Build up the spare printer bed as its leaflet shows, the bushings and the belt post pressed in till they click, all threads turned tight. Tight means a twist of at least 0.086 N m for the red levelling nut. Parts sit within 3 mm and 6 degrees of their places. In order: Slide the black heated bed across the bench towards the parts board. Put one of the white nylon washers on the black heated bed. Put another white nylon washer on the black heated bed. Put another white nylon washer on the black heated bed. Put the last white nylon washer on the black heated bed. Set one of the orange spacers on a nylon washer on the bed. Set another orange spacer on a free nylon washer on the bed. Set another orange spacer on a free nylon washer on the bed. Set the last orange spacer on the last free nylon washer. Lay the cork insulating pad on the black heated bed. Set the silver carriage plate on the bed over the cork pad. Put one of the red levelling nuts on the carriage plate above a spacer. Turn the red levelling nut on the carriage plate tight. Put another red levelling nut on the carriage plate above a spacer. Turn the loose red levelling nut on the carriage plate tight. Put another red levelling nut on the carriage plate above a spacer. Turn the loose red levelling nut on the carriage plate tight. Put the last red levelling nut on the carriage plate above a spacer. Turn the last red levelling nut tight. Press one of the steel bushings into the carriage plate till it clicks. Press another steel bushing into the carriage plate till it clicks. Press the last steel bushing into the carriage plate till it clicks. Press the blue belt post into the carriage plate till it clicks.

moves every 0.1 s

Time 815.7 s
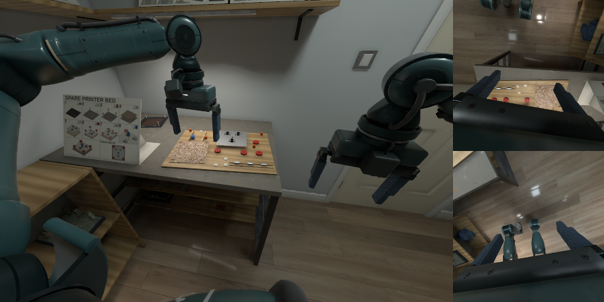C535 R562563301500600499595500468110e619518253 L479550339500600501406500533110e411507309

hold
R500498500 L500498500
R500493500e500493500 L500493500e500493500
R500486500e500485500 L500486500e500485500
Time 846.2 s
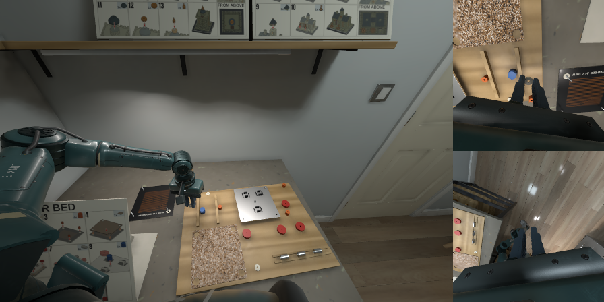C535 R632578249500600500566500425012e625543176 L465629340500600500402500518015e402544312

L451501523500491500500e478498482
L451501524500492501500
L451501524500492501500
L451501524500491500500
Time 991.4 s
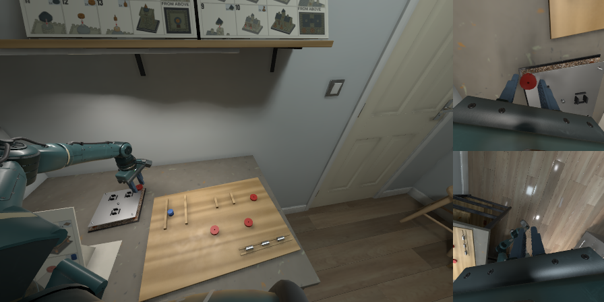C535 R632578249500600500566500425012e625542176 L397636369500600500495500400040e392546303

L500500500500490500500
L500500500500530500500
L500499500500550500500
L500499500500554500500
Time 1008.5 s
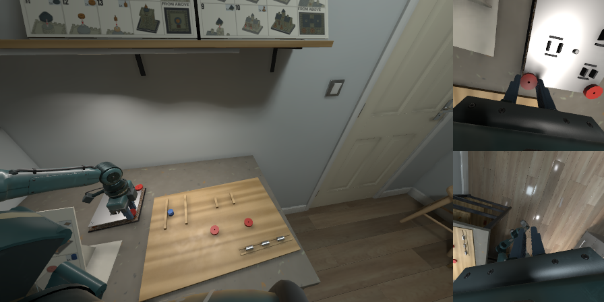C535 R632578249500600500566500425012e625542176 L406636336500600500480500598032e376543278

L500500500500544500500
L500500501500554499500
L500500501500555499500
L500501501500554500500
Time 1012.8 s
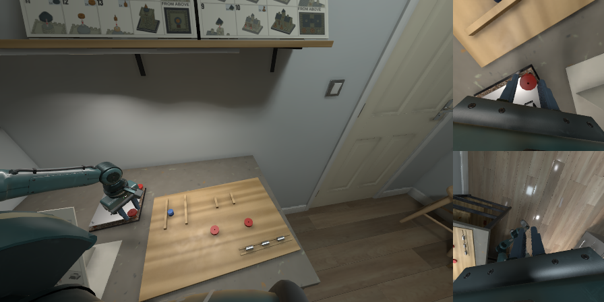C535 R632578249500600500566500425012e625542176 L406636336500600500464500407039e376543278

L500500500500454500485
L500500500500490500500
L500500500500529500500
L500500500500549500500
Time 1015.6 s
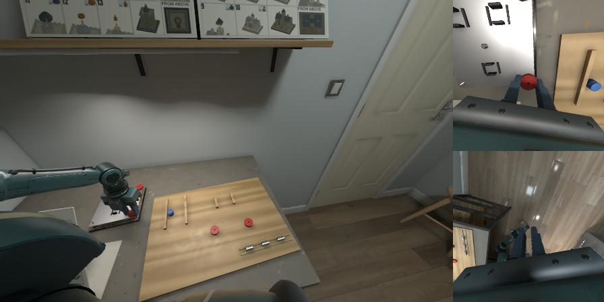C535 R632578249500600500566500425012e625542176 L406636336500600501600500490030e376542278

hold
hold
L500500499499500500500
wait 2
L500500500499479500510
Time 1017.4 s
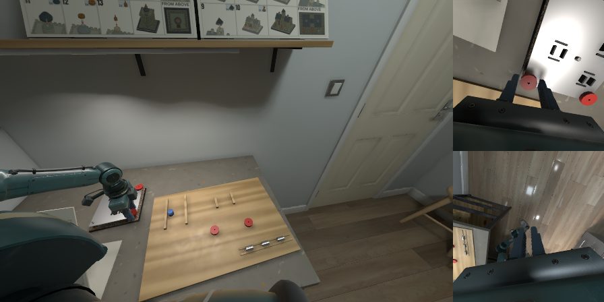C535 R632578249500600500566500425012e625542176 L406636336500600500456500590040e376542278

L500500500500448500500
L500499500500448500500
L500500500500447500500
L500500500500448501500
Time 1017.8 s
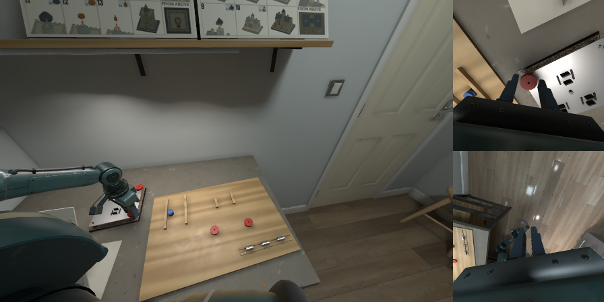C535 R632578249500600500566500425012e625542176 L406636336500600500406500534040e376542278

L500500500500447501500
L500500500500447500500
L500500500500448500500
L500500500500448500500
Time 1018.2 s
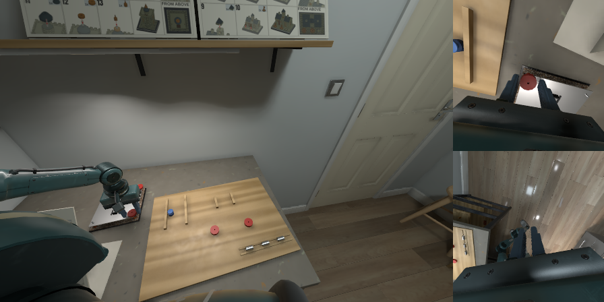C535 R632578249500600500566500425012e625542176 L406636336500600500409500459040e376542279

L500500500500447500500
L500500500501447500500
L500500500501448500500
L500500500500448500500
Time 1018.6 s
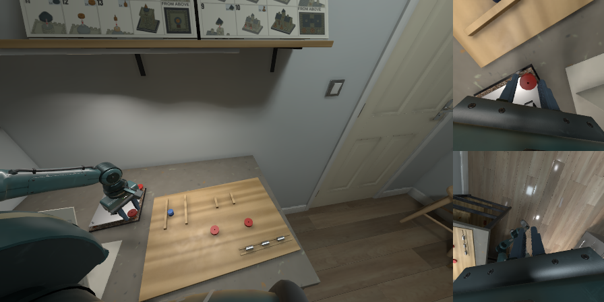C535 R632578249500600500566500425012e625542176 L406636335500600500464500407040e376542278

L500500500500455500484
L500500500500490500500
L500500499500529500500
L500500499500548500500
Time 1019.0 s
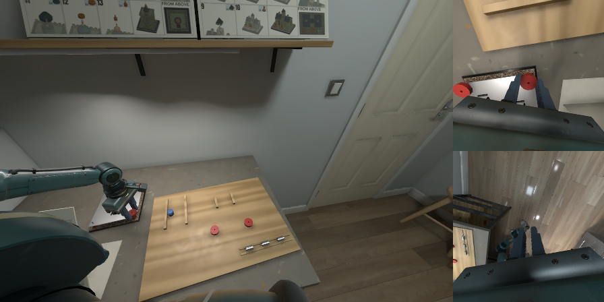C535 R632578249500600500566500425012e625542176 L406636336500600500480500402030e376542278

L500500499499553500500
L500500500499553500500
L500500500500553500492
L500500500500553500500
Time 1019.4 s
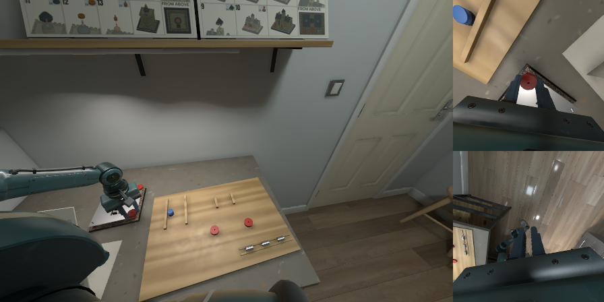C535 R632578249500600500566500425012e625542176 L406636336500600500417500444030e376542279

L500500500500553500500
L500500500499552500500
L500500500499552500500
L500500500499552500500
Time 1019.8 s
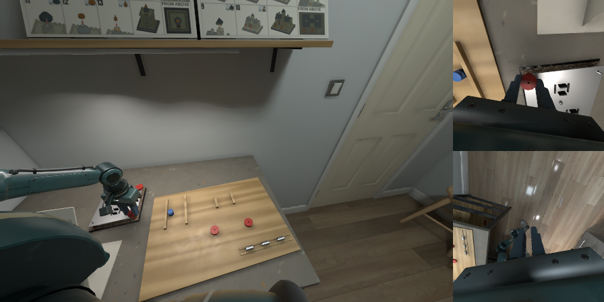C535 R632578249500600500566500425012e625542176 L406636336500600500402500518030e376542279

L500500500499552499500
L500500500499553499500
L500500500500553499500
L500500500500552499500
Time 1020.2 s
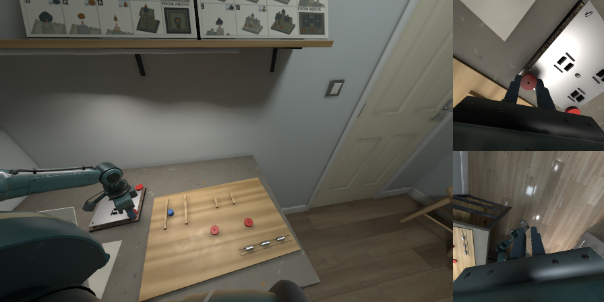C535 R632578249500600500566500425012e625542176 L406636336500600500442499582030e376542279

L500500500499552500500
L500500500499552500500
L500500500499553499500
L500500500499552499500
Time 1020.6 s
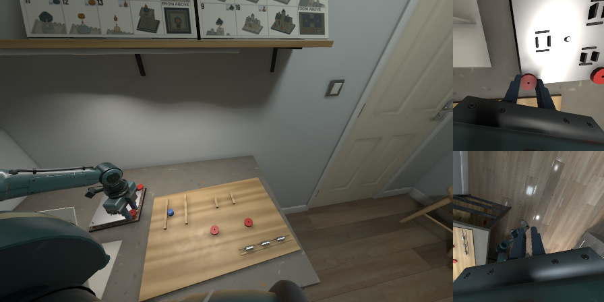C535 R632578249500600500566500425012e625542176 L406637336500600501506499600030e376542279

L500500500499552500500
L500500500499552500500
L500500500499553500500
L500500500499553500500
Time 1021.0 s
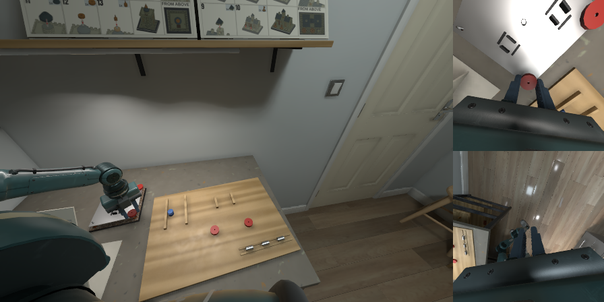C535 R632578249500600500566500425012e625542176 L406637336500600500579500561030e376542279

L500500500500553500500
L500500500500552500500
L500500500499549500500
L500500500499532500500
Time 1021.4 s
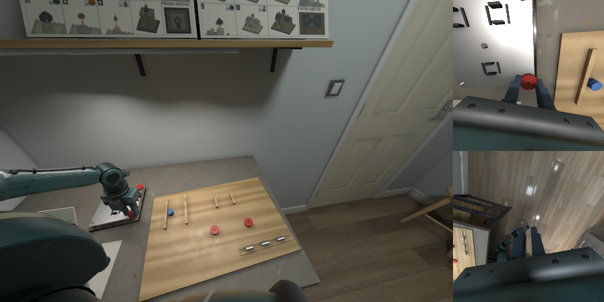C535 R632578249500600500566500425012e625542176 L406637336500600500599500490030e376542279

L500500500500512500500
hold
hold
L500500500500479500510
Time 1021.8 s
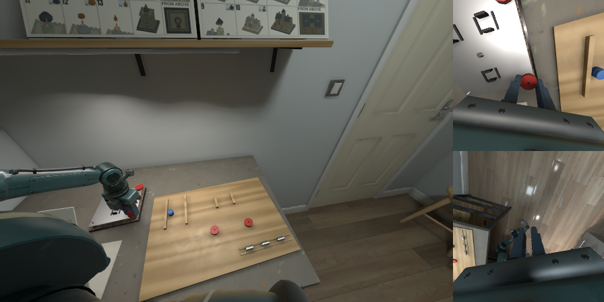C535 R632578249500600500566500425012e625542176 L406637336500600500598500479030e376542279

L500500500500457500500
L500500499500448500500
L500500500500448500500
L500499500500448501500
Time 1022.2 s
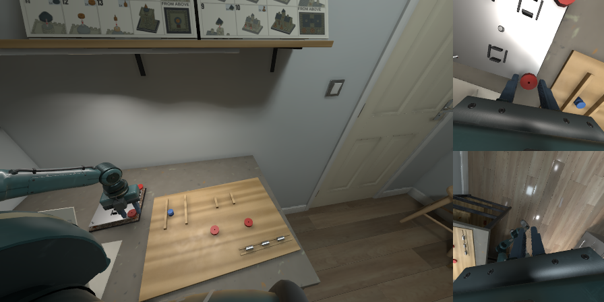C535 R632578249500600500566500425012e625542176 L406637335500600500589500546040e376542279

L500500500500448501500
L500500500500447500500
L500500500501447500500
L500500500500447501500
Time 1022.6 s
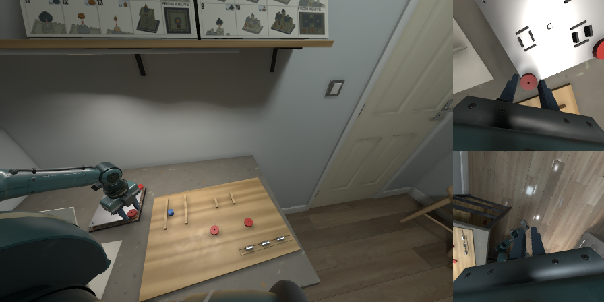C535 R632578249500600500566500425012e625542176 L406636335500600500532500595040e376542278

L500500499500448501500
L500500500500447500500
L500500500500447500500
L500500500500447500500
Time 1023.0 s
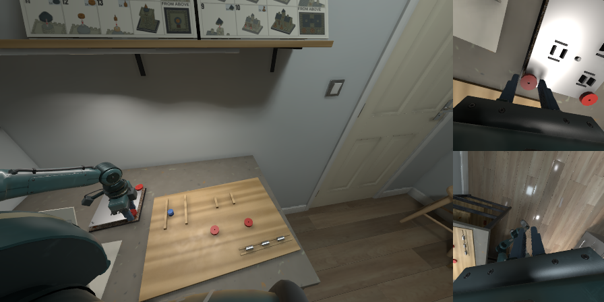C535 R632578249500600500566500425012e625542176 L406636335500600500456500590040e376542279

L500500500500448500500
L500499500500447500500
L500500500500447501500
L500500500500447501500
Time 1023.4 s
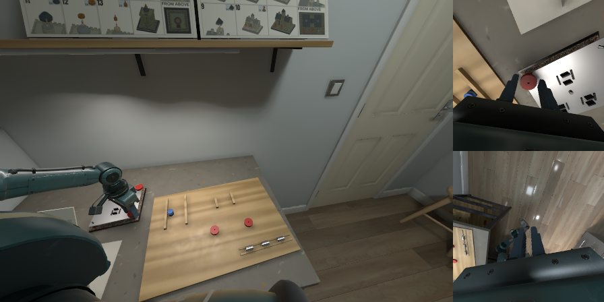C535 R632578249500600500566500425012e625542176 L406636335500600500406500534040e376542279

L500500500500448500500
L500500500500448500500
L500500500500448501500
L500500500501448501500
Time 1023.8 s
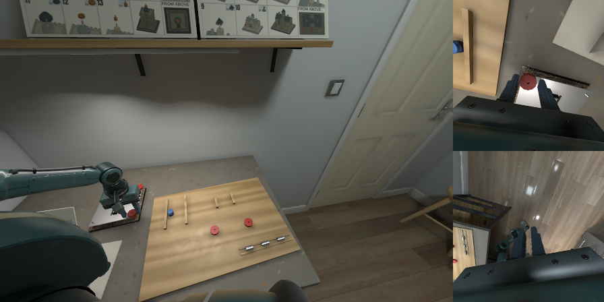C535 R632578249500600500566500425012e625542176 L406636335500600500409500460040e376542279

L500500500501447500500
L500500500500447500500
L500500500500447500500
L500500500500447500500
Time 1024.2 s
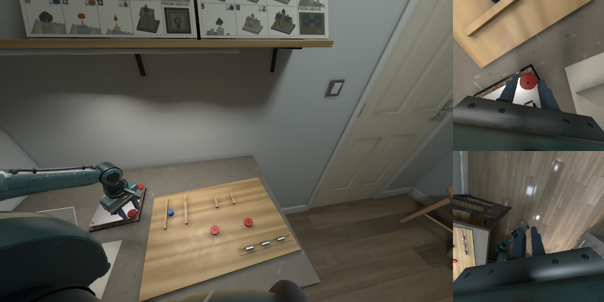C535 R632578249500600500566500425012e625542176 L406636335500600500463500407040e376542279

L500500499500455500484
L500500499500491500500
L500500500500529500500
L500500500500549500500
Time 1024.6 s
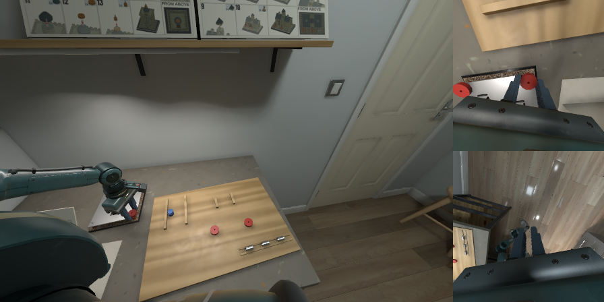C535 R632578249500600500566500425012e625542176 L406636335500600500488500401032e376542278

L500500500500553500500
L500500500500552500500
L500500500500553500490
L500500500500553500500
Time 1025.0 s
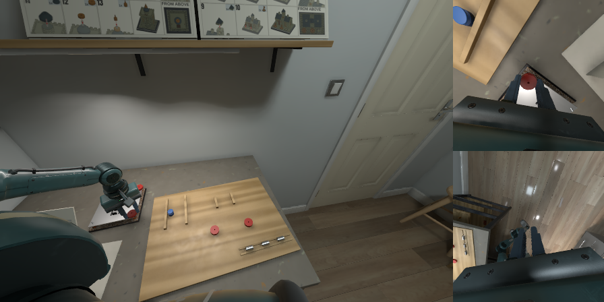C535 R632578249500600500566500425012e625542176 L406636335500600500417500444030e376542278

L500500500500553499500
L500500500499553499500
L500500500499552499500
L500500500500552499500
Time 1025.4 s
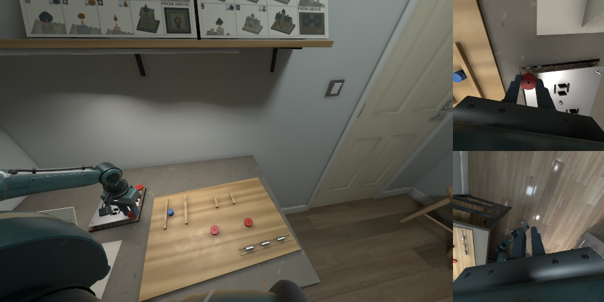C535 R632578249500600500566500425012e625542176 L406636335500600500400500509030e376542279

L500500500500553499500
L500500500499553500500
L500500500499552500500
L500500500499552499500
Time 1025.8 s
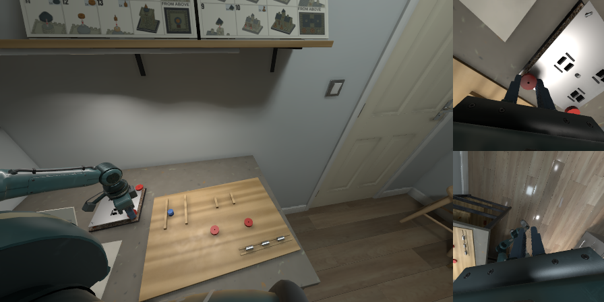C535 R632578249500600500566500425012e625542176 L406636335499600500442499582030e376542279

L500500500499552499500
L500500500499552500500
L500500500499553500500
L500500500499553500500
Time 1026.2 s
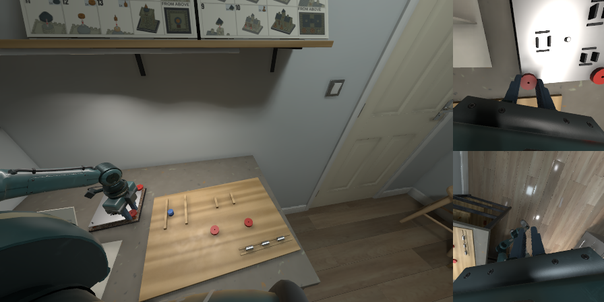C535 R632578249500600500566500425012e625542176 L406636335500600501515499599030e376542278

L500500500499553500500
L500500500499553500500
L500500500499552500500
L500500500499553500500
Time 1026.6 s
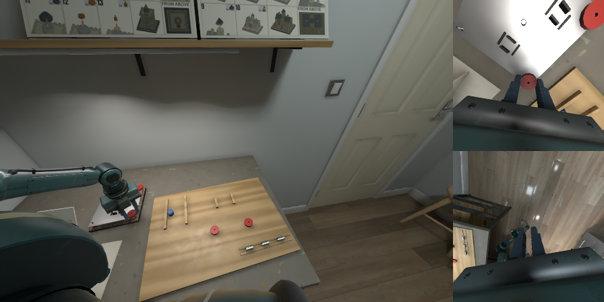C535 R632578249500600500566500425012e625542176 L406636335500600501580500560030e376542278

L500500500499553500500
L500500500499553500500
L500500500499549500500
L500500500500531500500
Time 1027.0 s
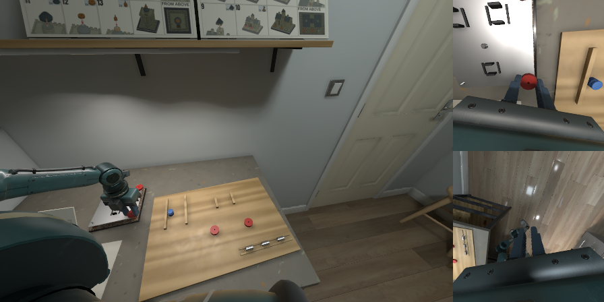C535 R632578249500600500566500425012e625542176 L406637335500600500599500489030e376542279

L500500500500512500500
hold
hold
L500500500500478500510
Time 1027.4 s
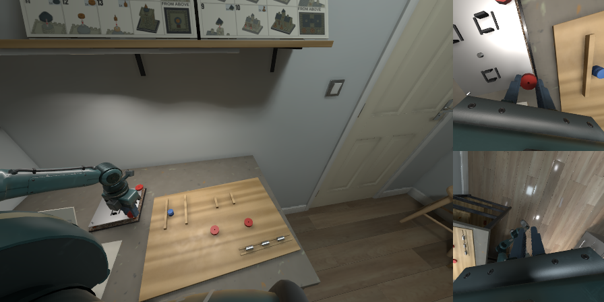C535 R632578249500600500566500425012e625542176 L406637335500600500598500479030e376542279

L500500500500457500500
L500500500500448500500
L500500500500448500500
L500500500500447500500
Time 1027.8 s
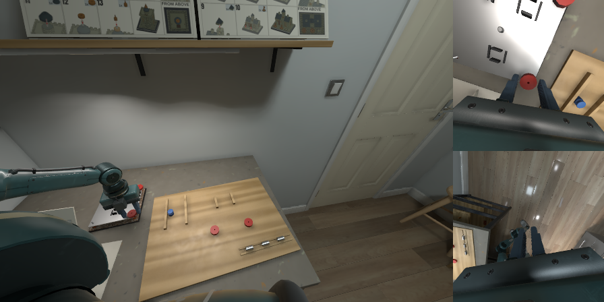C535 R632578249500600500566500425012e625542176 L406636335500600500589500545040e376542279

L499500500500447501500
L499500499500447501500
L500500499500447500500
L501500500500447500500
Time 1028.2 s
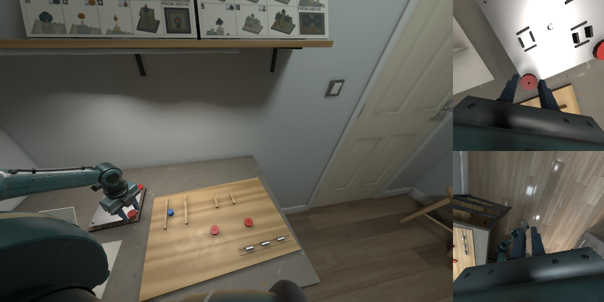C535 R632578249500600500566500425012e625542176 L406637335500600500532500595040e376542278

L500500501500448501500
L500500500500448501500
L500499500500447500500
L500499500501447500500
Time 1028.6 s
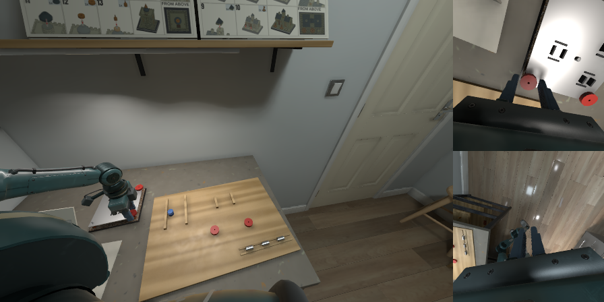C535 R632578249500600500566500425012e625542176 L406636335500600500466500594040e376542279

L500500500501447501500
L500500500500448500500
L500500500500448500500
L500500500500448500500
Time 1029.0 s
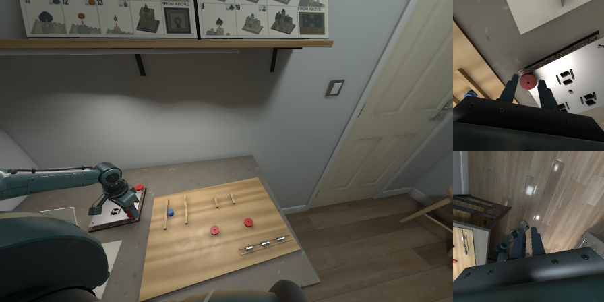C535 R632578249500600500566500425012e625542176 L406636335500600500406500535040e376542278

L500500499500447500500
L500500499500447500500
L500500500500447500500
L500500500500447500500
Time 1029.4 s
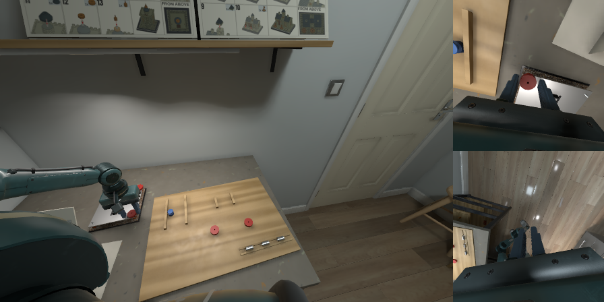C535 R632578249500600500566500425012e625542176 L406636335500600500409500459040e376542278

L500500500500447501500
L500500500500447501500
L500500500500447500500
L500500500501447500500
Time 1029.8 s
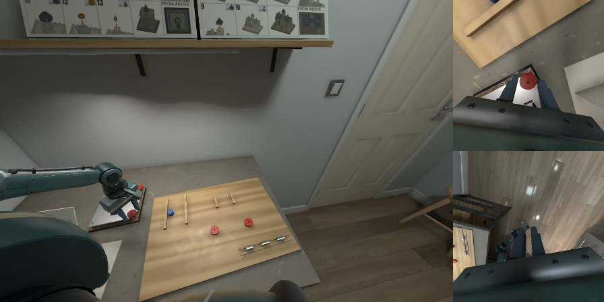C535 R632578249500600500566500425012e625542176 L406636335500600500463500407040e376542279

L500500500501455501484
L500500500500491500500
L500500500500529499500
L500500500500549500500
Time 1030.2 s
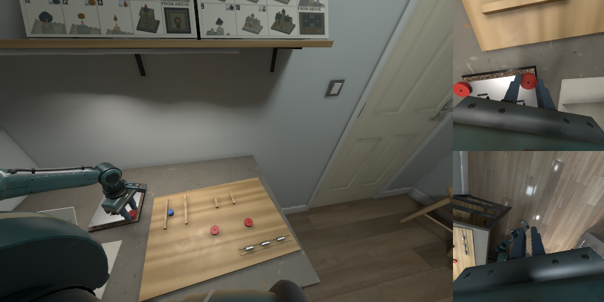C535 R632578249500600500566500425012e625542176 L406636335500600500480500402031e376541278

L500500500500553500500
L500500500499553500491
L500500500499553500500
L500500500499552500500
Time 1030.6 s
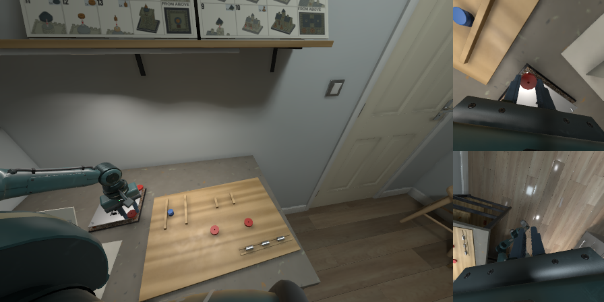C535 R632578249500600500566500425012e625542176 L406636335500600501417500444030e376542278

L500500500499553500500
L500500500499553500500
L500500500499552500500
L500500500499553500500
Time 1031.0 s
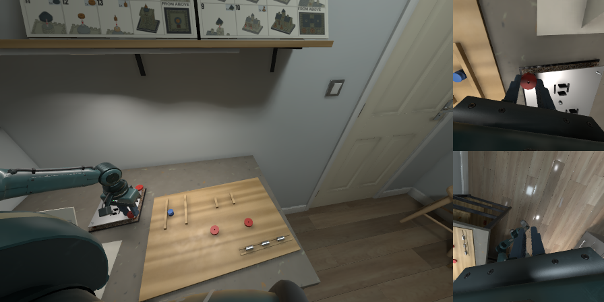C535 R632578249500600500566500425012e625542176 L406636335500600500402500518030e376542279

L500500500499553500500
L500500500500553499500
L500500500500553499500
L500500500499553500500
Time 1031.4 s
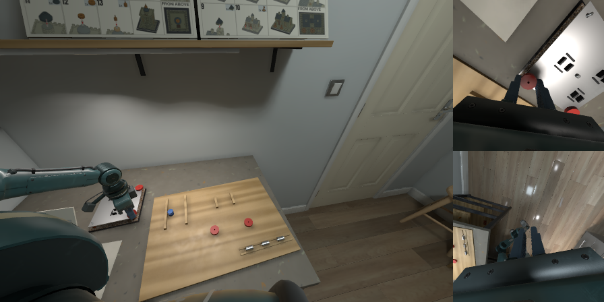C535 R632578249500600500566500425012e625542176 L406636335500600501442499581030e376541278

L500500500499553500500
L500500500499553500500
L499500500499553499500
L499500500499552499500
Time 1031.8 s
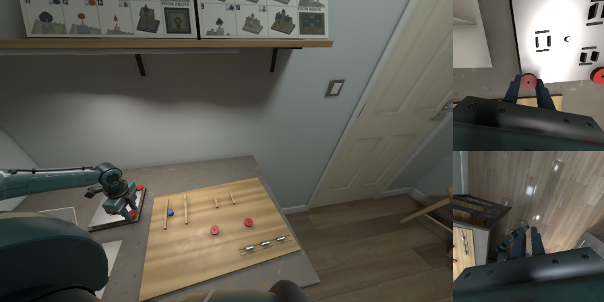C535 R632578249500600500566500425012e625542176 L406636335500600500516500599030e376542279

L499500500499552500500
L500500500500553500500
L500500500500553500500
L500500500500553500500
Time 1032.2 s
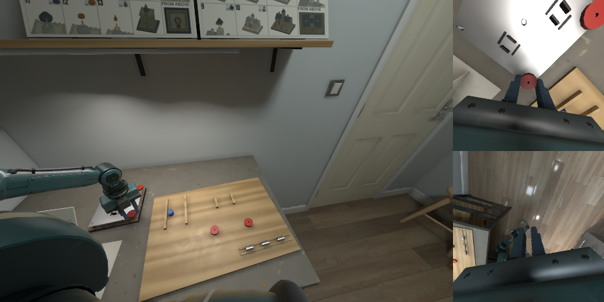C535 R632578249500600500566500425012e625542176 L406636335500600500580500560030e376541278

L500500500500553500500
L500500500499552500500
L500500500499549500500
L500500500500532500500
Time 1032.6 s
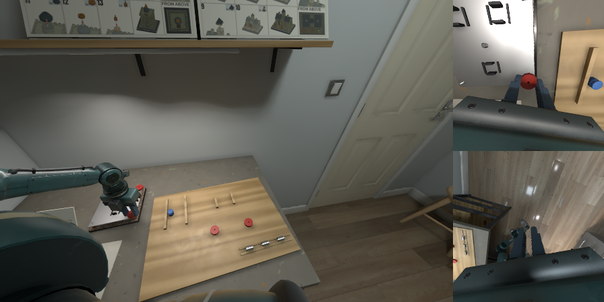C535 R632578249500600500566500425012e625542176 L406636335500600500599500489030e376542279

hold
L500500500500502500500
hold
hold
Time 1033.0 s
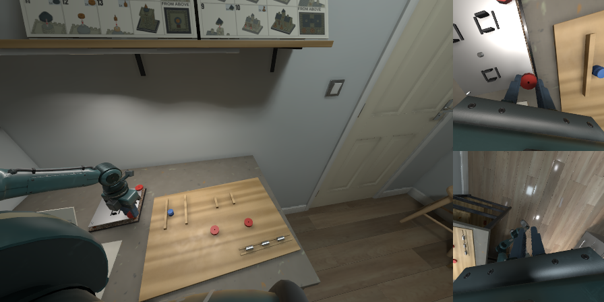C535 R632578249500600500566500425012e625542176 L406636335500600500598500479030e376542279

L500500500500478500510
L500500500500457500500
L500500500500448500500
L500500500500448500500
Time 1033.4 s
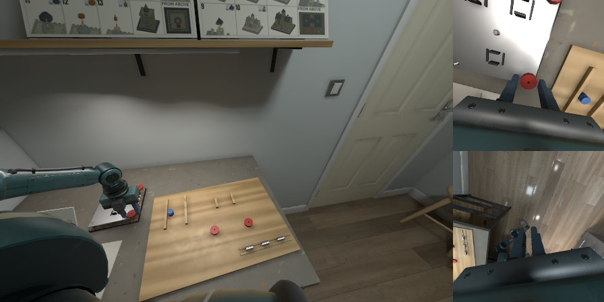C535 R632578249500600500566500425012e625542176 L406636335500600500593500536040e376542279

L500500500500447500500
L500500500500447501500
L500500500500447501500
L500500500500448500500
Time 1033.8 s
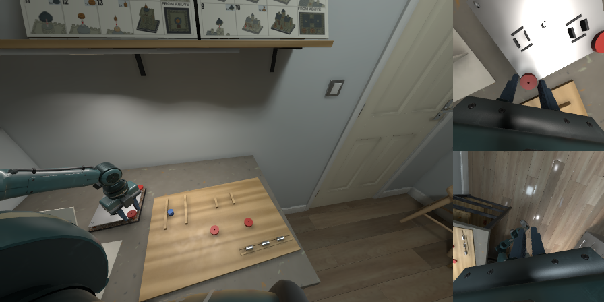C535 R632578249500600500566500425012e625542176 L406636335500600500541500591040e376542279

L500500500500448500500
L500500500500447501500
L500500500500447501500
L500500500500447500500
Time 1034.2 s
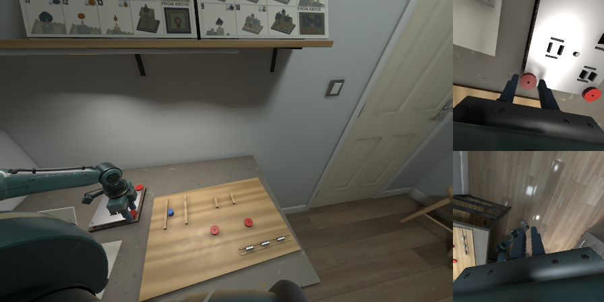C535 R632578249500600500566500425012e625542176 L406636335500600500466500594040e376542279

L500500500500448500500
L500500500500448501500
L500500500500447501500
L500500500501447500500
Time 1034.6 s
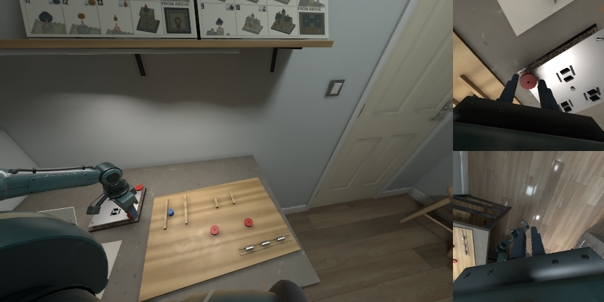C535 R632578249500600500566500425012e625542176 L406636335500600500410500543040e376542279

L500500500501448500500
L500500499500448500500
L500500500500447500500
L500500500500447500500
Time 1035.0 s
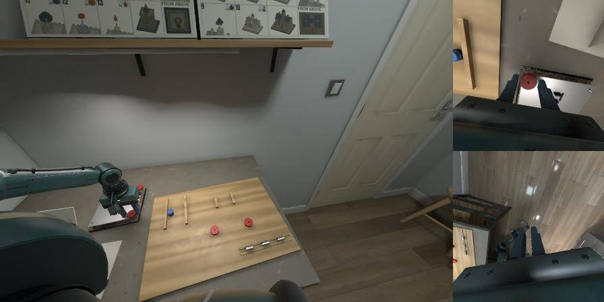C535 R632578249500600500566500425012e625542176 L406636335500600500405500468040e376541279

L500500500500447500500
L500500500500448500500
L500500500500448501500
L500500500500448501500
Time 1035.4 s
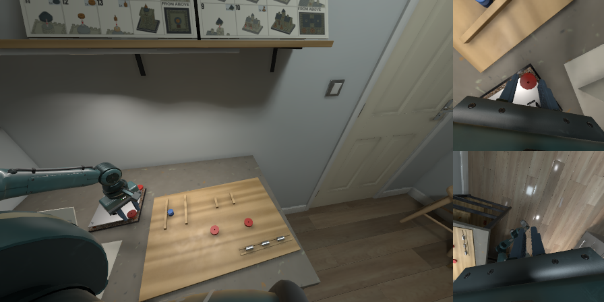C535 R632578249500600500566500425012e625542176 L406636335500600500454500411040e376542279

L500500500500447500500
L500500500501455500484
L500499500500490500500
L500500500500529500500
